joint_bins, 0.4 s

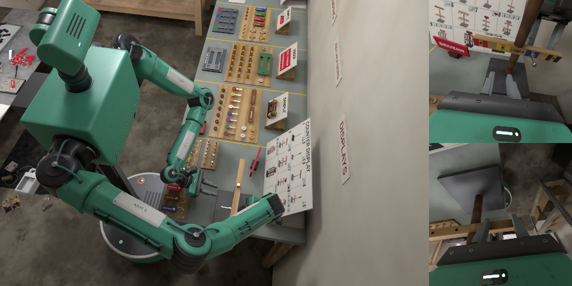R joints 83 20 -118 67 117 -81 -140, 586 -149 147, -48 0 -88, 1 -100 0, 50. L joints 43 12 -104 105 -22 -98 -79, 467 -43 123, 89 1 -45, 1 -100 -1, 26. Torso joints 830. Base. Camera 538 -515 1299, -8 51 -85, 99 17 1

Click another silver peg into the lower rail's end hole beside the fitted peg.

128 128 128 128 128 128 128 117 129 155 149 154 186 143 111 61 128 128 128 128
